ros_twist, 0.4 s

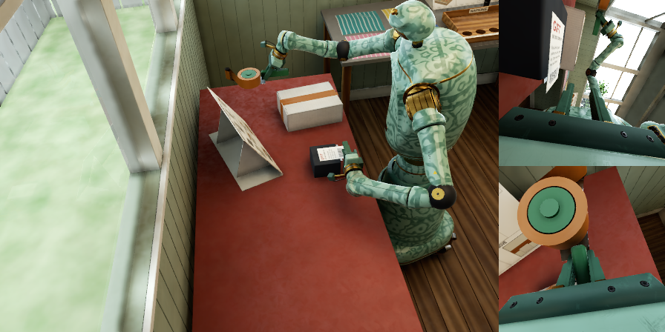R 703 -260 179, 53 8 -84, 14 -99 0, 22. L 333 198 134, 21 -98 1, 0 1 100, 30. Base. Camera 398 1533 1353, 18 -70 -70, -98 -14 -11

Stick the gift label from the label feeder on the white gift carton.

right_twist: {linear: {x: 0.000, y: 0.000, z: 0.000}, angular: {x: 0.00, y: 0.00, z: 0.00}}
right_gripper: {position: 0.012}
left_twist: {linear: {x: -0.031, y: 0.066, z: -0.070}, angular: {x: 0.00, y: 0.00, z: 0.01}}
left_gripper: {position: 0.030}
cmd_vel: {linear: {x: 0.000, y: 0.000}, angular: {z: 0.000}}
